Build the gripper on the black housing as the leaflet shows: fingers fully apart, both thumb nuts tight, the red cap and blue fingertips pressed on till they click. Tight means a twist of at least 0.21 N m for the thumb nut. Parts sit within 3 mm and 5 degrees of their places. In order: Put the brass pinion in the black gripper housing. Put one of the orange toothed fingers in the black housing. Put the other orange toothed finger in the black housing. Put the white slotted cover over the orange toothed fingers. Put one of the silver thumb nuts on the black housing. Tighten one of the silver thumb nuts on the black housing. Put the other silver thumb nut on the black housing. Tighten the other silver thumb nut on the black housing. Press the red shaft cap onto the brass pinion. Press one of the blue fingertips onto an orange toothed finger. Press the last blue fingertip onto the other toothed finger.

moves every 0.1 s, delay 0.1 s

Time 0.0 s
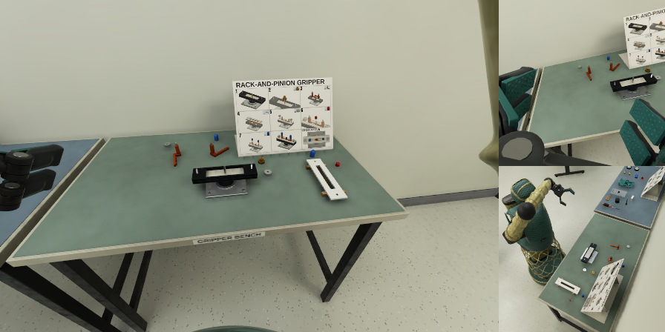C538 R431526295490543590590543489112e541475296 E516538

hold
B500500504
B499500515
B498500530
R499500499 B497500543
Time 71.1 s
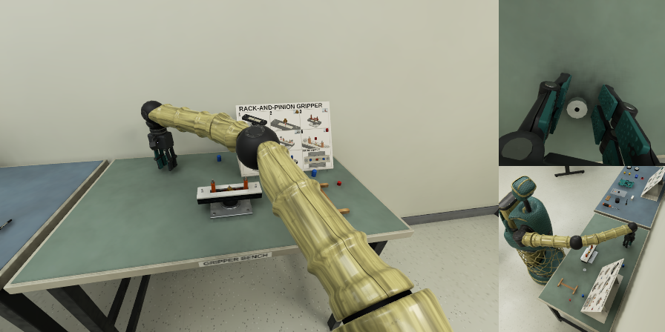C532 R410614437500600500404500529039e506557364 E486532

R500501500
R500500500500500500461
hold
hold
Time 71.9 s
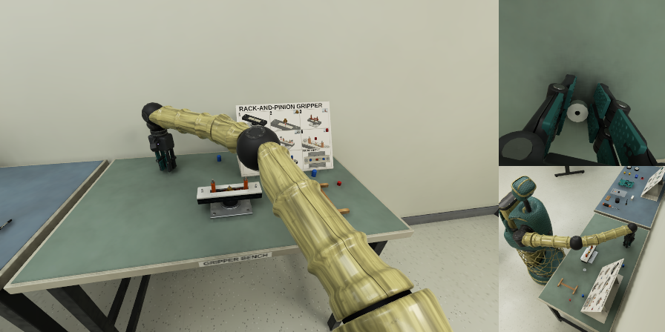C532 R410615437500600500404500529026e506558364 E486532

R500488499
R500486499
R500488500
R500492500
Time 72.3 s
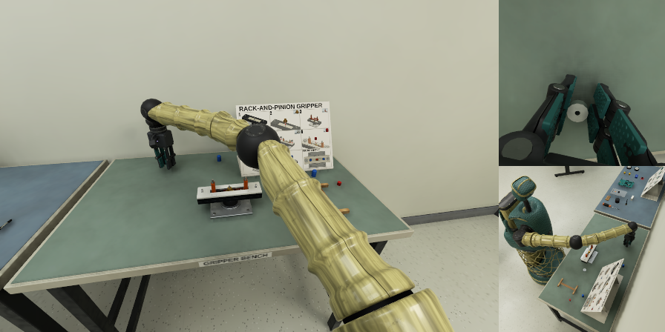C532 R410610437500600500404500529026e505555364 E486532

hold
hold
hold
hold
R502497496
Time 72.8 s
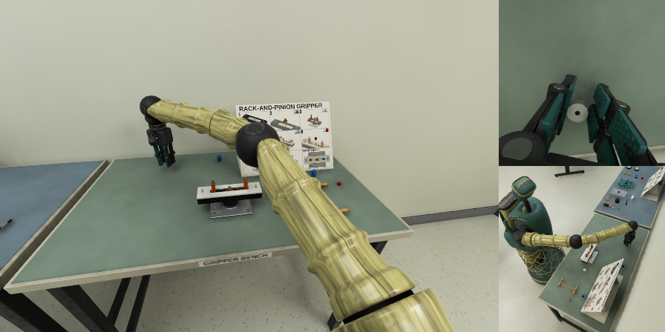C532 R410609437500600500404500529026e505555364 E486532

R506494491
R514491482500501500500
R522490473
R528487466499501500500
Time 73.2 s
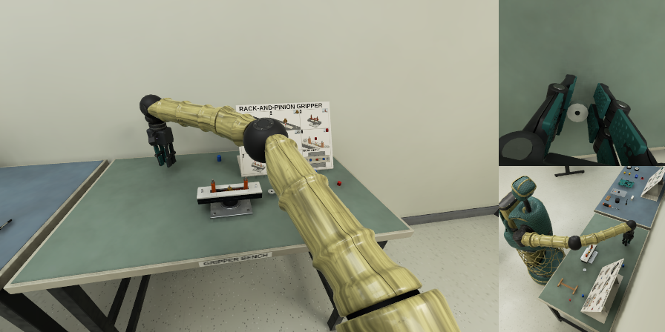C532 R414606431500600501405500530026e518549367 E486532

R530486462
R531486460498502500500
R531486460
R531485460
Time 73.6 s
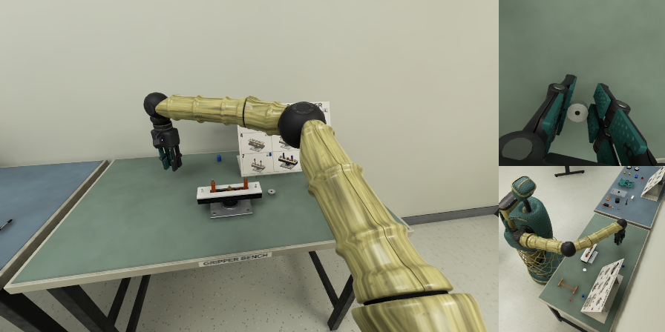C532 R427600415500600501405499532026e541541368 E486532

R531486460499502499500
R531486460
R531486460
R531486460498502500500
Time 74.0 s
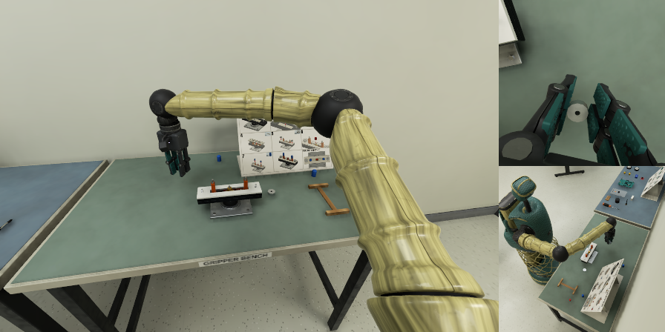C532 R440594397500600502406499534026e559534366 E486532

R531486461
R530486462499501499500
R528489463499501499500
R522497470
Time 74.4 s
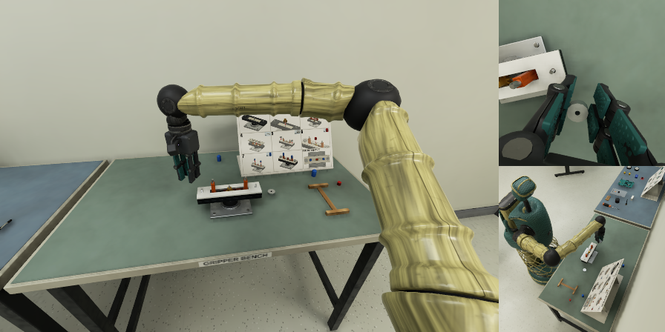C532 R453589380500600501407499536026e574528362 E486532

R515506480499501500500
R507511490
R502510497
R500506499
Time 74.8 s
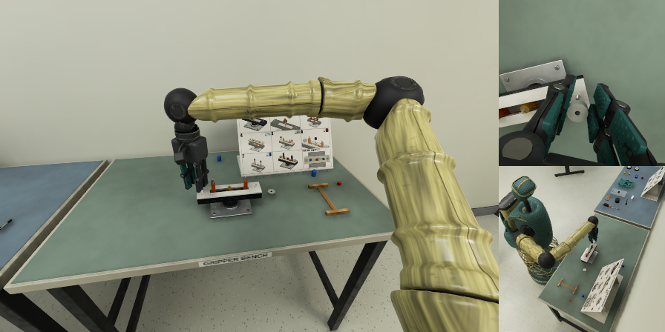C532 R459591373500600501407499537026e579529362 E486532

hold
hold
hold
R499501500
R499503500
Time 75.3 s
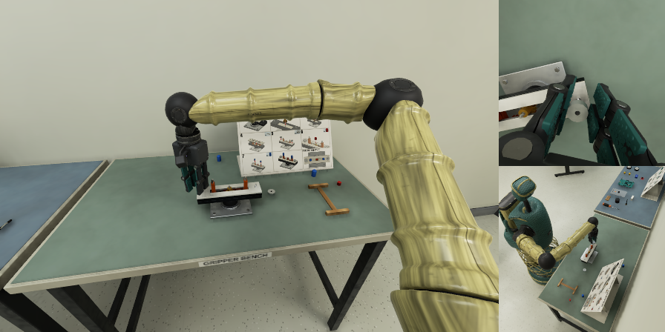C532 R459592373500600500407500537026e579530362 E486532

R500505500
R500505500
R500505500
R499505500
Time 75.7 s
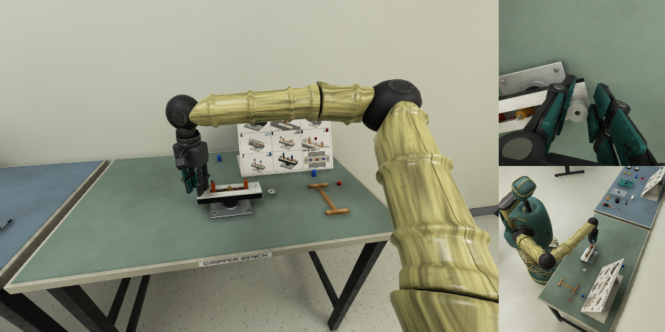C532 R459594373500600500407500537026e579530362 E486532

R500505500
R500505500
R500505500
R499503500
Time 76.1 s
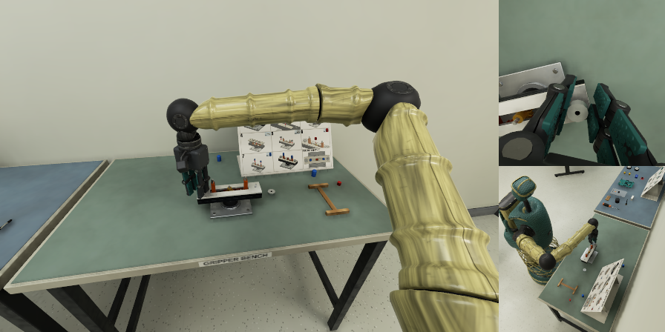C532 R459597373500600500407500537026e579531363 E486532

R500500500
hold
hold
hold
hold
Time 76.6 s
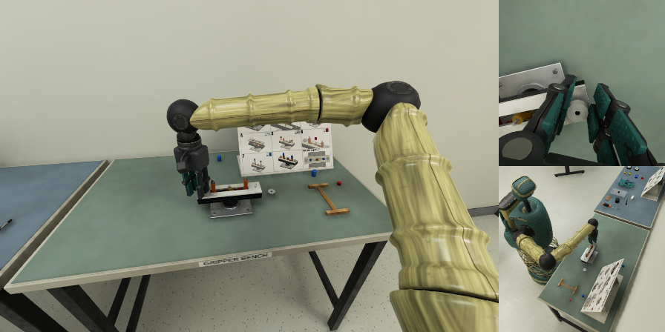C532 R459597373500600500407500537026e579531363 E486532

hold
R496500502500521499500
R493500505499543499500
R493500507500551500500
R495500508501552500500
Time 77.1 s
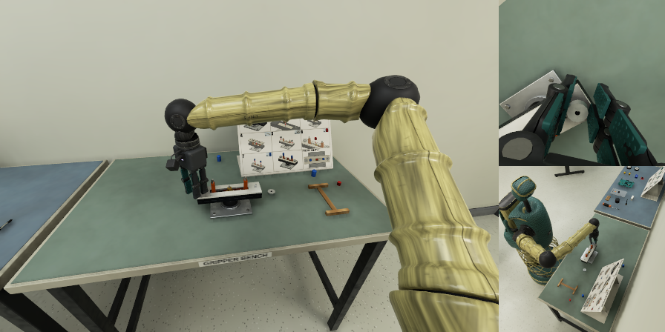C532 R457597374500600499437501578026e576526361 E486532

R496500509501553499500
R498500509501555499500
R500500510501555499500e495483492
R502500509501555499500
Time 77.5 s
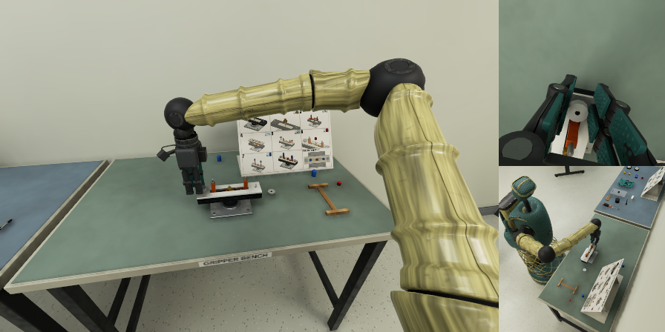C532 R456597378500600499515501599026e573519358 E486532

R503500509502553499500
R504500508502550499510
R504500505501537499506
R502500503501519499500
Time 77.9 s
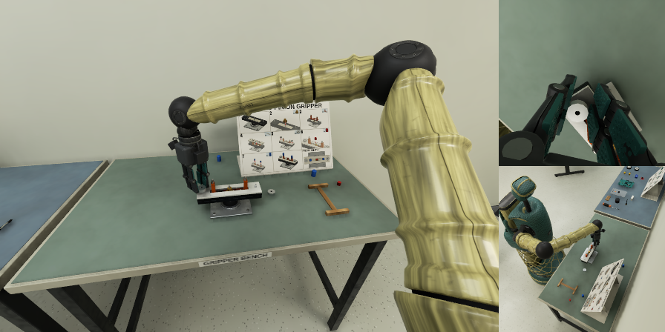C532 R458597381500600499576501565033e571511354 E486532

R499500499501493500500
R496499496501468500500
R496500494500453500500
R496500492500446500500
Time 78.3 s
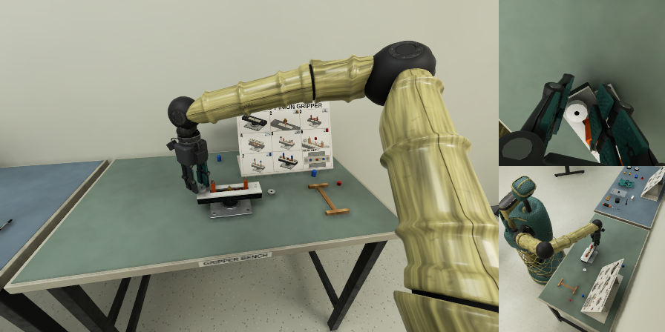C532 R457597380500600499547500588033e572515356 E486532

R498500491500445500500
R499499490500445500500
R501500491499445500500
R503500492499446500500
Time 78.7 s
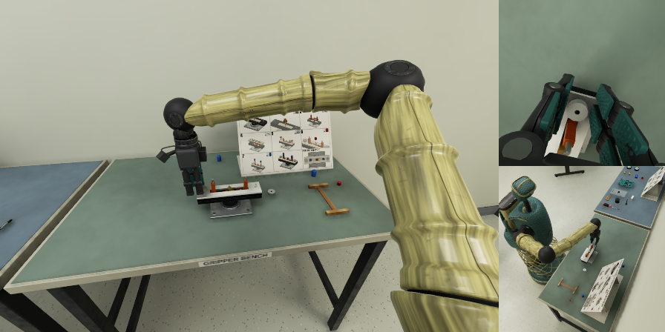C532 R456596376500600500465500594033e574523360 E486532

R505500493499447500500
R505500494499449500500
R505500495499457500486
R503501497500474500500e505512504
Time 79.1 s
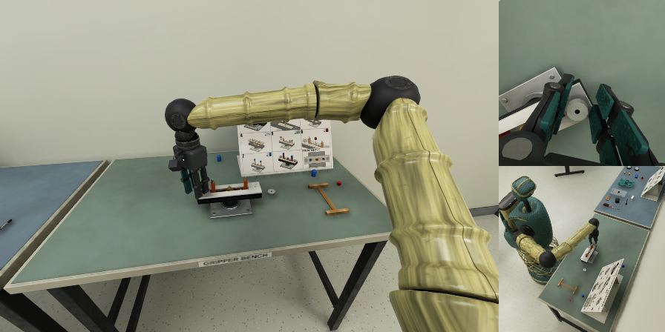C532 R459597373500600499410501545031e578530362 E486532

R501500500500496500500
R496500502500522500500
R494500504500542500500
R493500506500551500500
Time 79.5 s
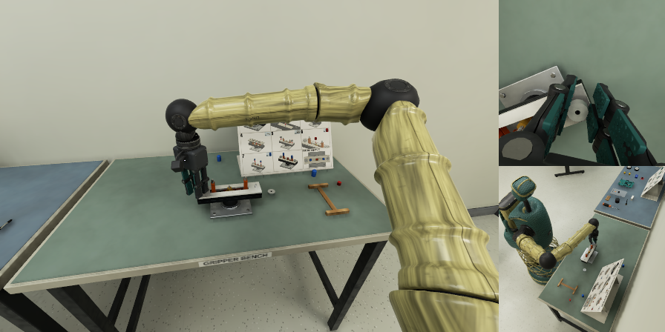C532 R458597374500600499424501565025e577528362 E486532

R494500507501553499490
R496500509501555499500
R497500509501556500500
R500500510501555500500e495483492
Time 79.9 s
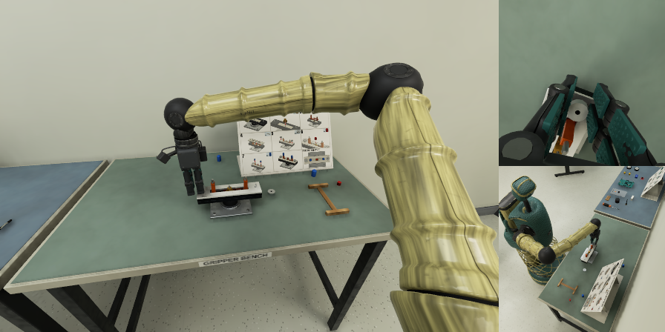C532 R456597377500600499497501600025e573520359 E486532

R501500509501555499500e495483492
R503500509501553499500
R504500508501550499510
R503500505502534499508
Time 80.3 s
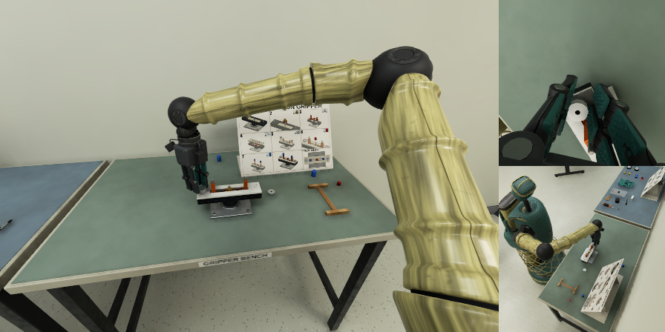C532 R457597381500600499570501571025e572513355 E486532

R501500503501514499500
R499500498501488499500
R496500495500464500500
R495500493500451500500
